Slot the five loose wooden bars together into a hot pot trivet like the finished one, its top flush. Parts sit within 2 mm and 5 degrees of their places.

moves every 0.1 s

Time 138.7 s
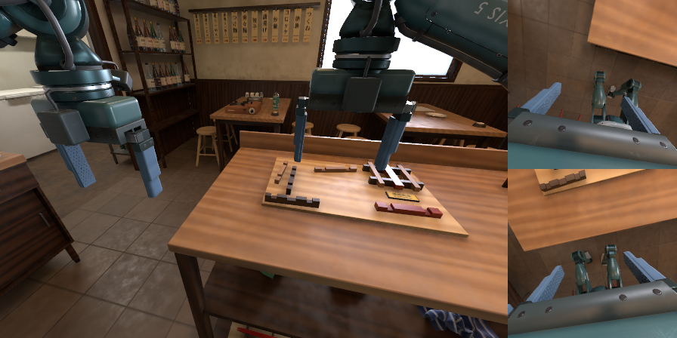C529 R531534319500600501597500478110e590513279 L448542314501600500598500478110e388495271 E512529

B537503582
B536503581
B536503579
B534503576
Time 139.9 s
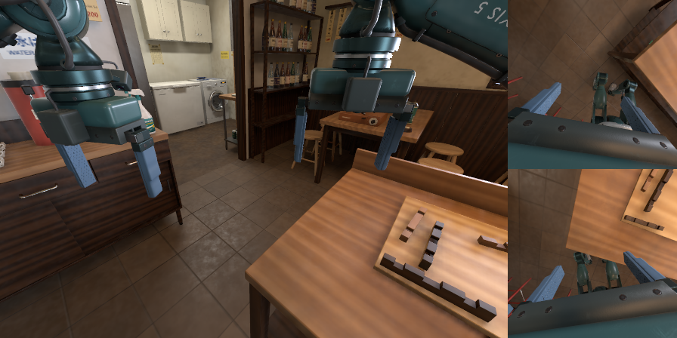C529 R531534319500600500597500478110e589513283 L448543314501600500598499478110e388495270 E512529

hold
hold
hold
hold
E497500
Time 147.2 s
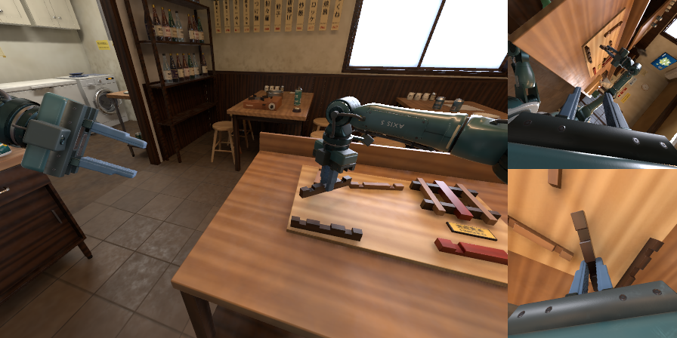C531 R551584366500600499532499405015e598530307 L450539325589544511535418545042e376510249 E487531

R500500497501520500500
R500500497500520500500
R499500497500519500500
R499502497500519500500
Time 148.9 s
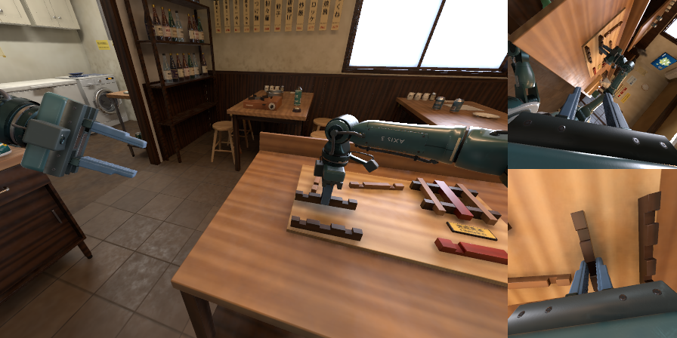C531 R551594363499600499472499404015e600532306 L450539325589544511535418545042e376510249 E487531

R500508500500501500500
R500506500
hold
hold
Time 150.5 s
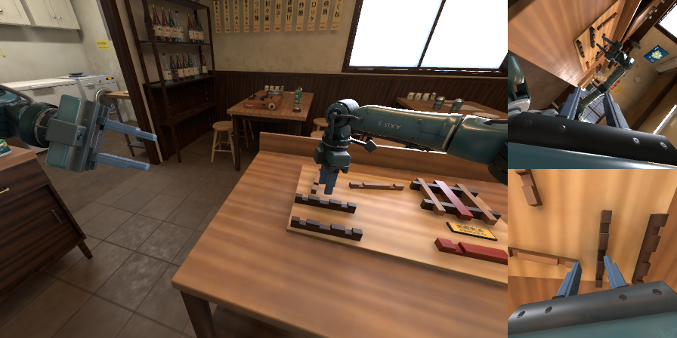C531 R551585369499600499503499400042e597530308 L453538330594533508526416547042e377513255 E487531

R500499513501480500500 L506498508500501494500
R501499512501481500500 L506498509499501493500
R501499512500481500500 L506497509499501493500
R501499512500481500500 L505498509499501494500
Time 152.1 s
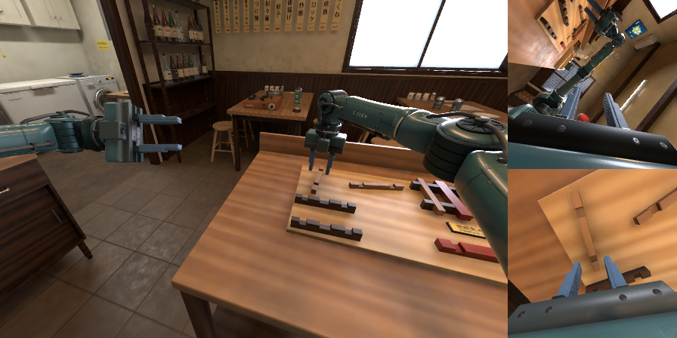C531 R552583388500600500589500455042e579532318 L462535344600500501500413550042e387519273 E487531

hold
hold
hold
R501518500500500499500
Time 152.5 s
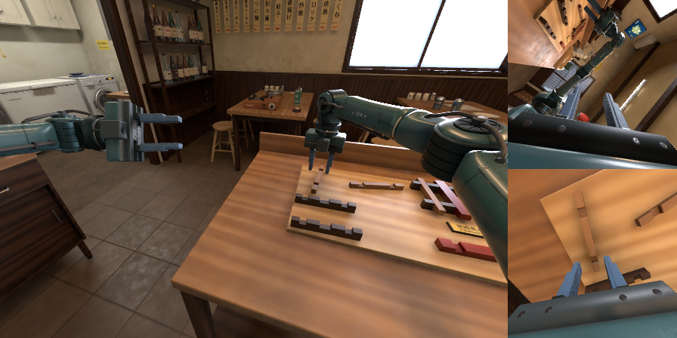C531 R552583389500600500590500456042e579532318 L462535344600500501500413550042e388519273 E487531

R502534501
R502536501
R501524500501500500460
R500513499501500500460
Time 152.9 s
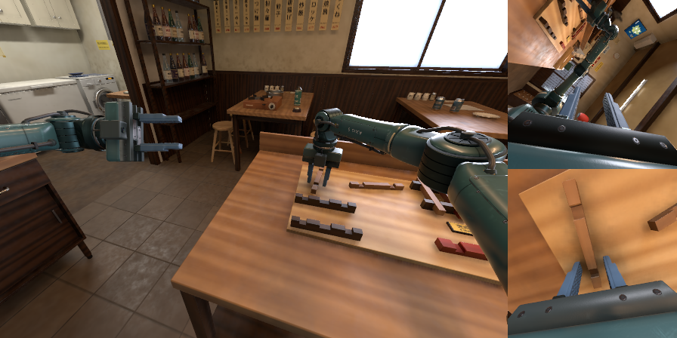C531 R552596389500600500590500456036e579537319 L462535344600500501500413550042e388519273 E487531

R500506500500500500460
hold
hold
hold
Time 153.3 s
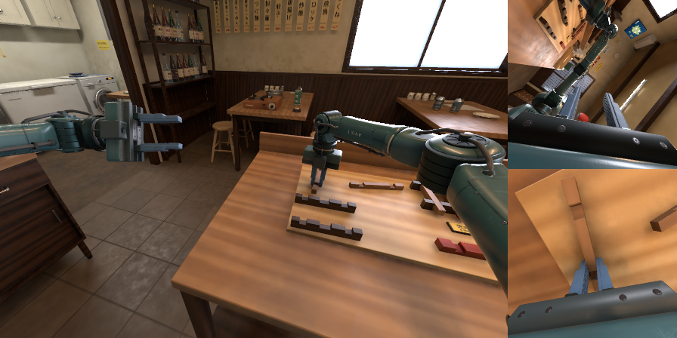C531 R552597389500600500590500456015e579538319 L462535344600500501500413550042e388519273 E487531

hold
hold
R493479496500500504500
R485460492500500508500
R475457485500500513500
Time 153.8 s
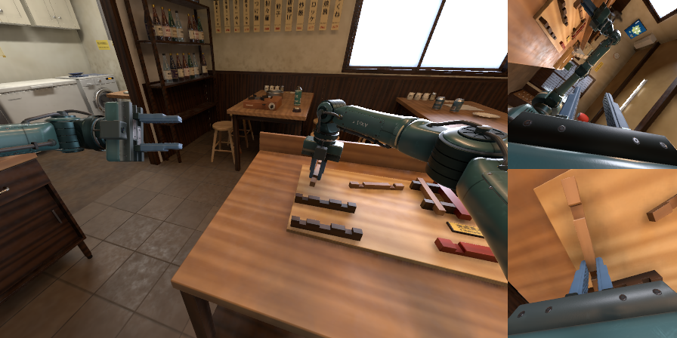C531 R548587387493600500590507456015e582535318 L462535344600500501500413550042e388519273 E487531

R467468480499500517500
R463474478498501520500e518496492
R462476478498501520500e517497491
R462476478499501520500
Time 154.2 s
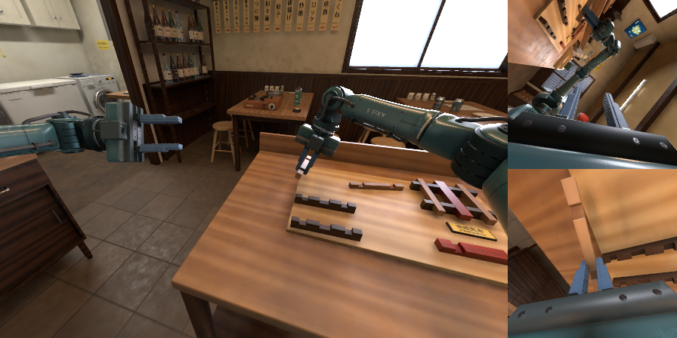C531 R533576377466594499584530455015e589533314 L462535344600500501500413550042e388519273 E487531

R463477478499501520500
R463477478499501521500
R463477478499500521500
R463476478499500520500
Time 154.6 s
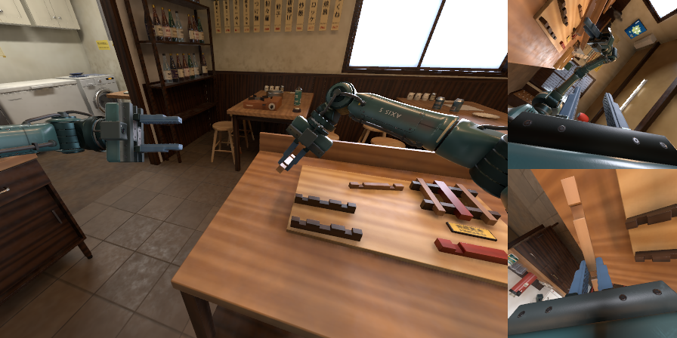C531 R517566368440580499572553454015e595535310 L462535344600500501500413550042e388519273 E487531

R463476478498501520500
R464476478498501520500
R464475478499501520500e509506494
R465475478499501520500
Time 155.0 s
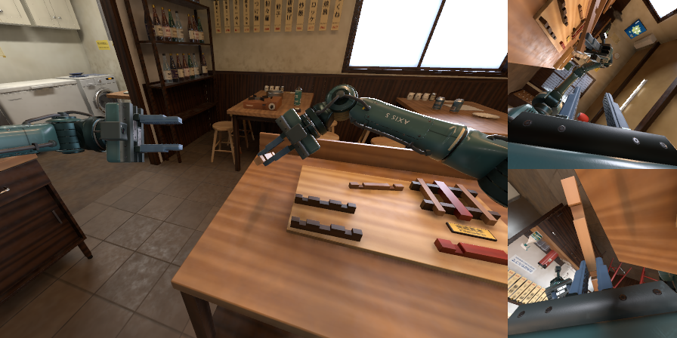C531 R501556359420560499553570452015e599539308 L462535344600500501500413550042e388519273 E487531

R465474478499501520500 L500501500
R466476478499500520500
R465474478500500520500
R466474478499501520500
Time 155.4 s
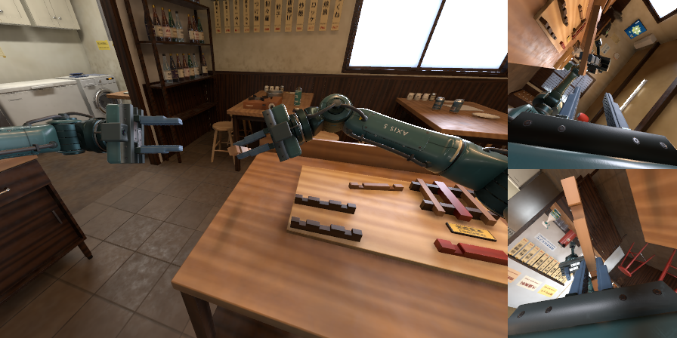C531 R487545349406535499531582452015e599543308 L462536344600500501500413550042e388519273 E487531

R466474478499501520500
R467475478499501520500e492514505
R468476479500501519500e489513507
R476480484500500515500e490512506
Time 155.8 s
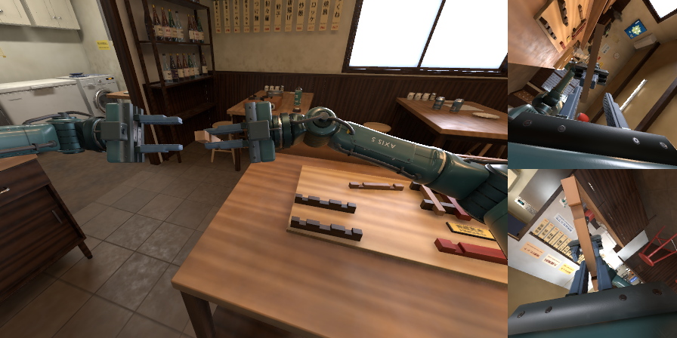C531 R473534340400507499507587450015e596547310 L462535344600500501500413550042e388519273 E487531

R484487489499500510500e491509505
R492493495499500506500e496506502
hold
hold
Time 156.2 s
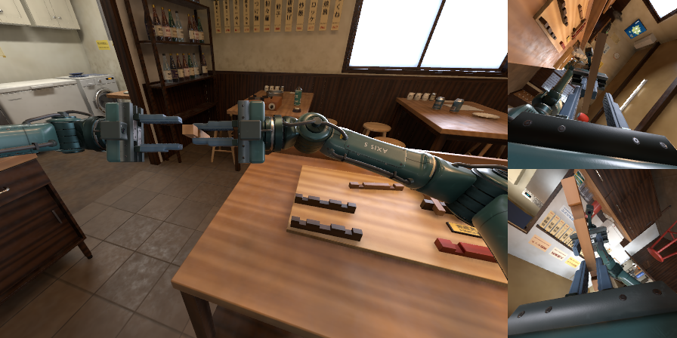C531 R470532338400500499500586450015e593550312 L462535344600500501500413550042e388519273 E487531

hold
L513504502
L518505502
L512503501
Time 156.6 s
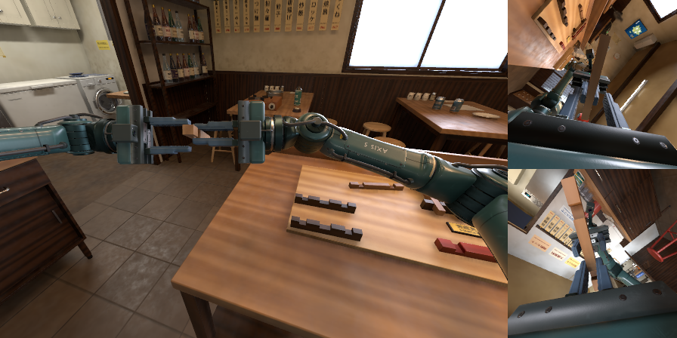C531 R470532338400500499500586450015e593550311 L466537345600500501500413550042e389520275 E487531

hold
hold
hold
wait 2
L498500500499499501500e501494498
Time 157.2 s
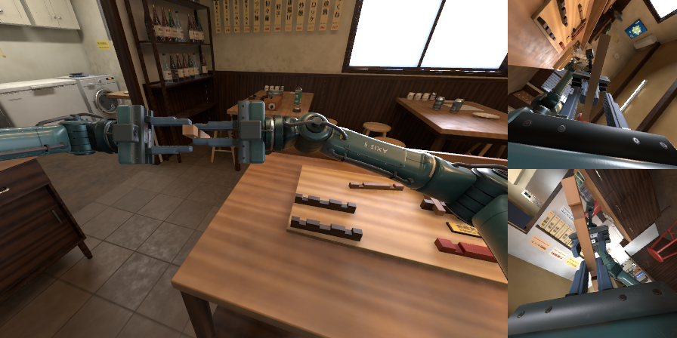C531 R470532338400500499501586450015e593550312 L466536345600500501500413550042e389519275 E487531

L495499499
L493498499499499502500
L490499499499498503500
L487498498499497504500e496490491
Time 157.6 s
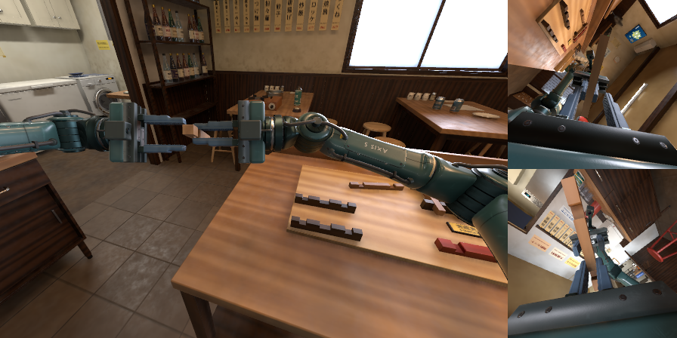C531 R470532338400500499501586450015e593550312 L463536344600504503502414551042e389517273 E487531

L484497498499497504500e496488489
L481496497499497505500e496487488
L479496496498496505500e495487486
L476495495498495505500e495485483
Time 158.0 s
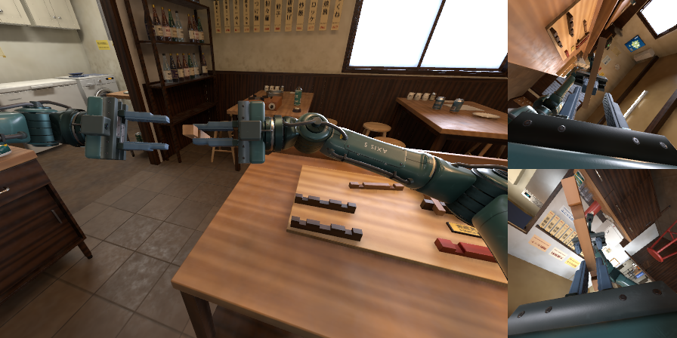C531 R470532338400500499501586450015e593550312 L454534343599511509504416553042e387512267 E487531

L473494495498495506500e494486481
L471493494497494506500e494486479
L468492492497493505500e493485476
L466492489497492505500e493485473
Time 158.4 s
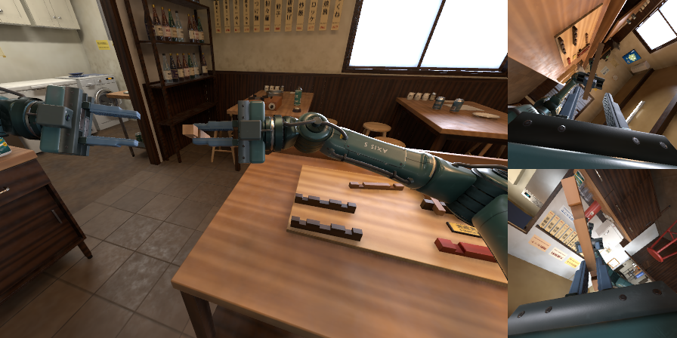C531 R470532338400500499501586450015e593551312 L442531340597519518505418557042e384506259 E487531

L463491487496492504500e493487471
L461491486496491503500e493489470
L461491484496490502500e493490468
L460491481495490501500e493491466
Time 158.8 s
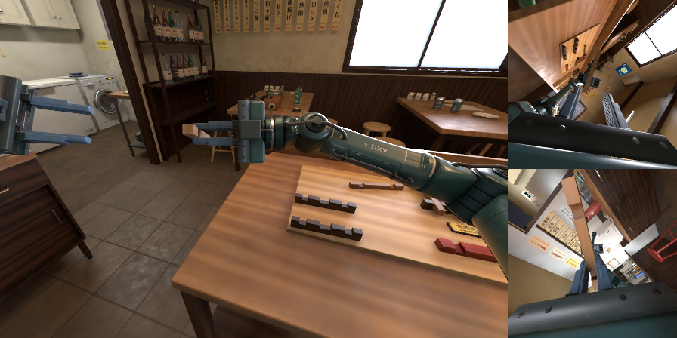C531 R470532338400500499501586450015e593550312 L425527333593524530500422562042e380500245 E487531

L460491478495490500500e493494465
L460492476495490499500e493497463
L462494474495490497500e493501463
L463496473495490495500e494504463
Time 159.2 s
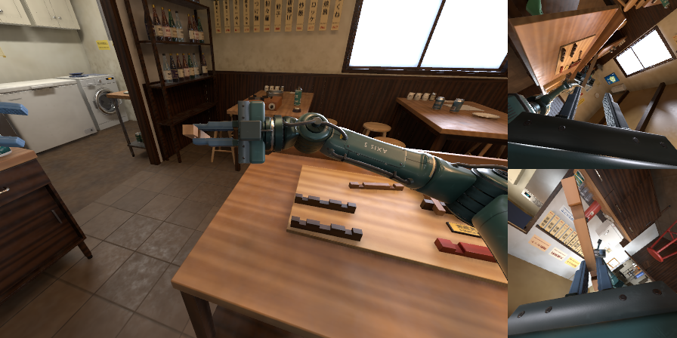C531 R470532338400500499501586450015e593550312 L408525323588523542488427567042e377499230 E487531

L465499472494491494500e494507464
L469501471494491493500e494510465
L473504471494492491500e493514466
L477507471495494489500
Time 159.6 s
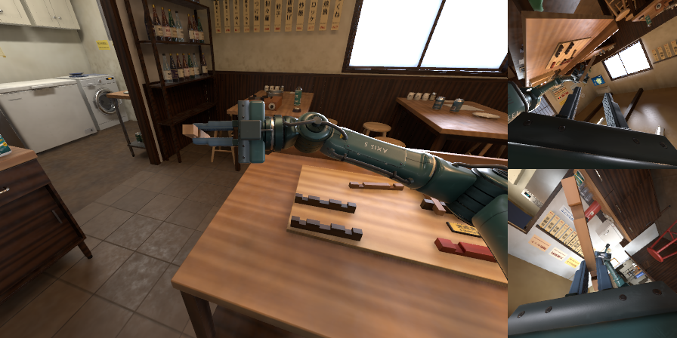C531 R470532338400500499501586450015e593550312 L396526311584517551471436571042e374504214 E487531

L481509473495496488500
L487511475494497487500e494523474
L492513477494498486500e493527477
L497514480494500486500e493529481
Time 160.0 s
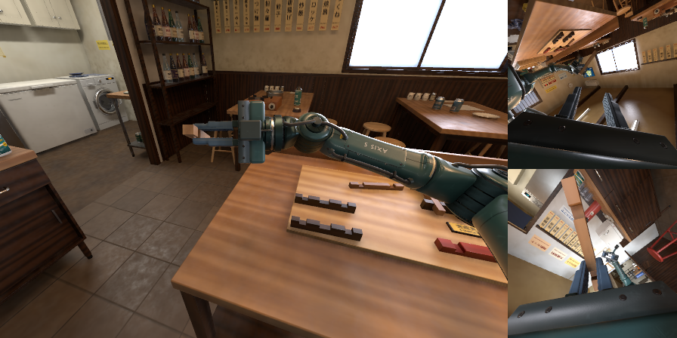C531 R470532338400500499501586450015e593550312 L391531301584505553456449574042e372513203 E487531

L501514484495503486500e493529486
L506514487497504487500e493530491
L508513490499505489500e494529494
L510511493500506492500e494529498
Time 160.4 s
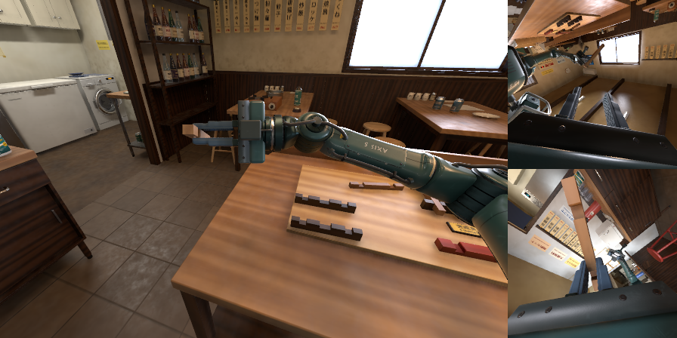C531 R470532338400500499501586450015e593550312 L394536296587491548453460579042e369525198 E487531

L512508497503506494500e494527502
L513506500505505496500e494525506
L513504503507505498500e494522509
L514503505509505501500e494520511
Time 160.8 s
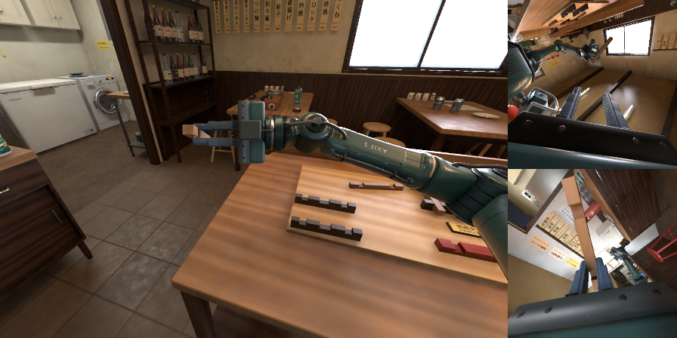C531 R470532338400500499501586450015e593550312 L400538296590484540457456579042e366536200 E487531

L515502506510505502500e494517513
L516500506510505503500e495513515
L517499507509506503500e496510516
L518499507509506504500
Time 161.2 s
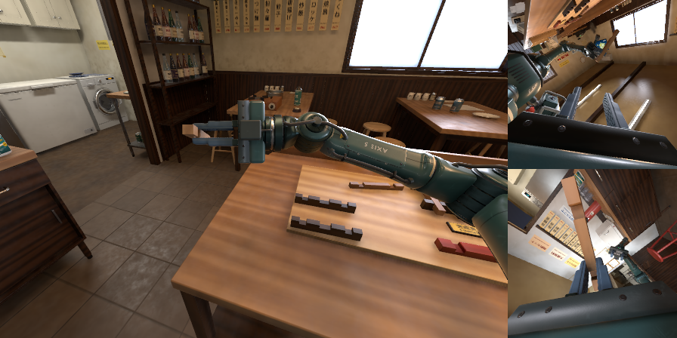C531 R470532338400500499501586450015e593550312 L407538299594482530466444575042e365542206 E487531

L518497507509506505500
L519497507509506505500e497504518
L519497507509505505500
L519497506508505506500
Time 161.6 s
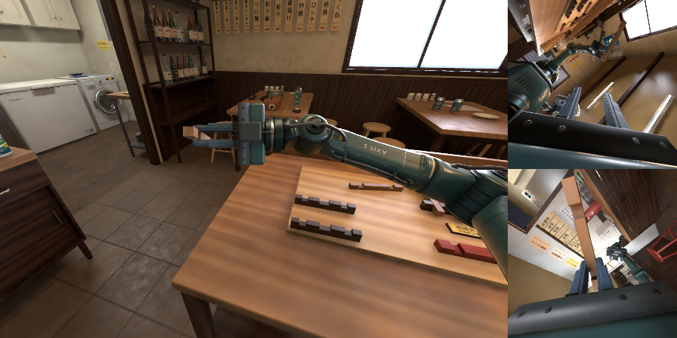C531 R470533338400500499501586450015e593551311 L415538302597486520476432569042e363545214 E487531

L518497504508505506500
L517496503507505505500
L517496503507505505500
L516497502507505504500
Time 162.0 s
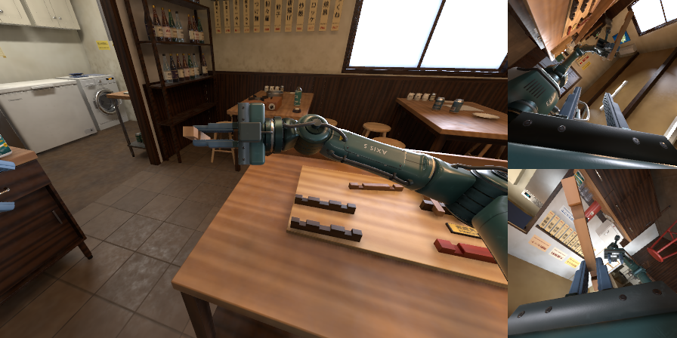C531 R470533338400500499501586450015e593551312 L422536303599492511487423562042e363547221 E487531

L515498501506504503500
L513498501505503503500
Re500500501 L512498500505503503500e501461506
L511499500505503503500e501457504
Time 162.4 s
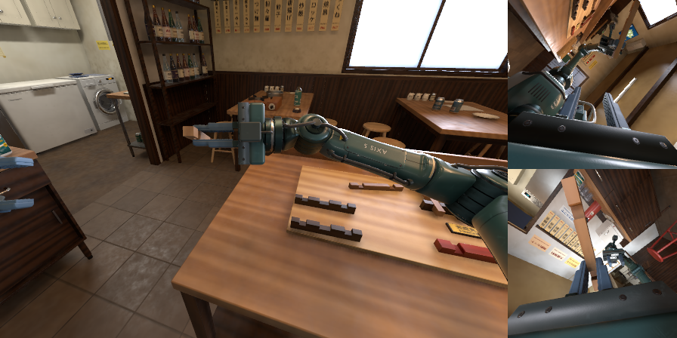C531 R470532338400500499501586450015e593551312 L428536303600495505493419558042e363546225 E487531

L509498499505502503500e501460501
L507497499505501503500e502465501
L507497498505501503500e502474501
L506500499504501502500e502484502
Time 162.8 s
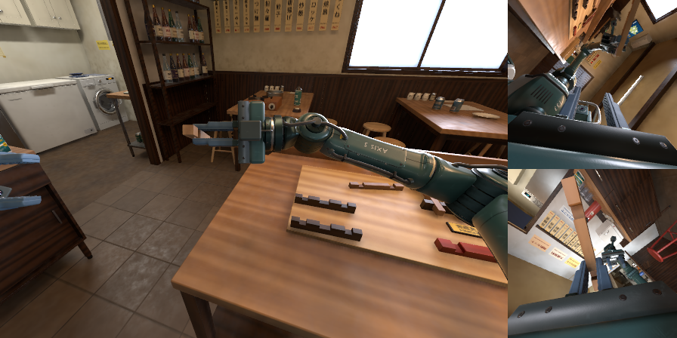C531 R470532338400500499501586450015e593550312 L431534303600499502498415553042e364535226 E487531

L504500500503501501500e501492502
L503500500502501501500e501494503
L503500499
hold
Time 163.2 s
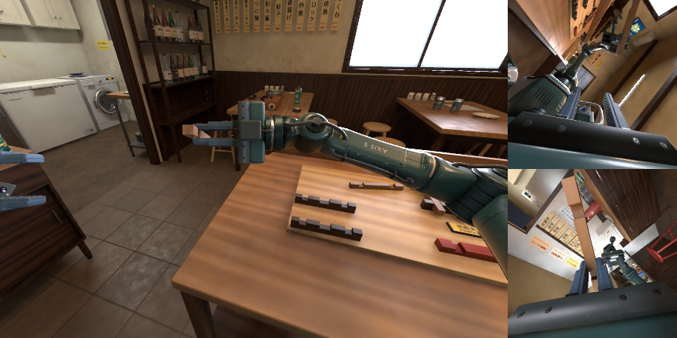C531 R470532338400500499501586450015e593550312 L432534302600500501499414551042e364532227 E487531

L501500500501500500500
hold
hold
hold
L513500518
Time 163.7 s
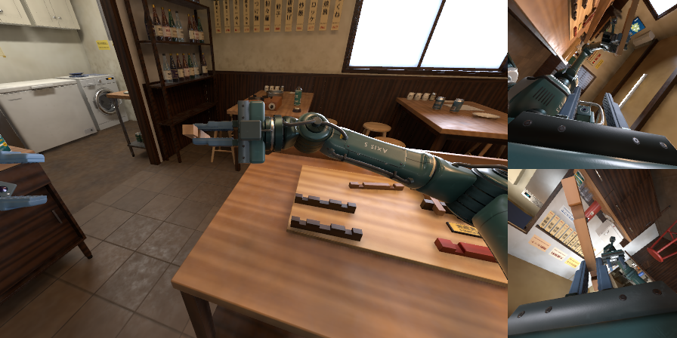C531 R470532338400500499501586450015e593550312 L433534303600500501499413550042e364532227 E487531

L525500537e507492542
R501500501 L532501547e511494552
R501500500 L530501546
R501499499501500500500 L530500545
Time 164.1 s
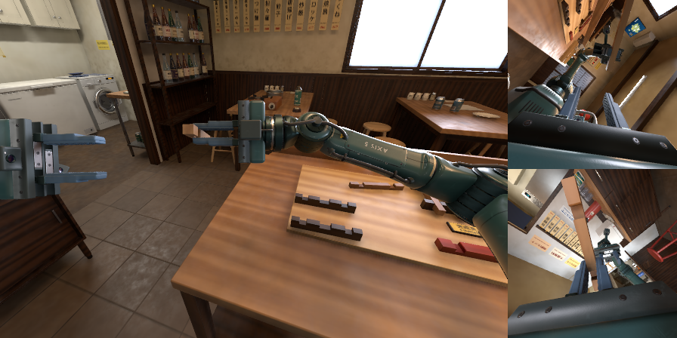C531 R470532338400500499501586450015e594550311 L444534319600500500499413550042e369529246 E487531

L531500546
R501500500 L531500547
R501499500 L529500544e527496542
L523500535
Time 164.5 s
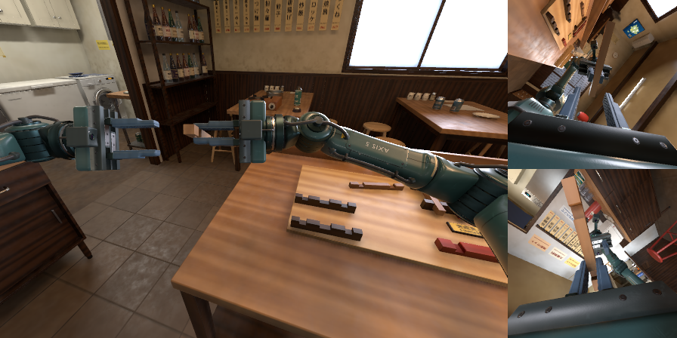C531 R471532338400500499501587450015e594550311 L458535338600500500499413550042e379527266 E487531

L515500523
L507500512
hold
hold
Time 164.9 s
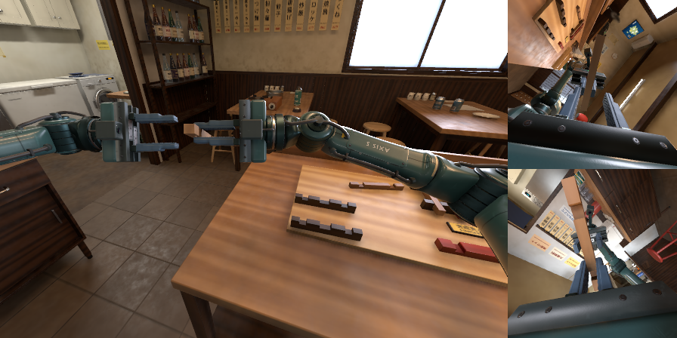C531 R471531338400500499501587450015e594550311 L462535344600500501499413550042e384527272 E487531

hold
hold
L517504502500501501500
L534507503
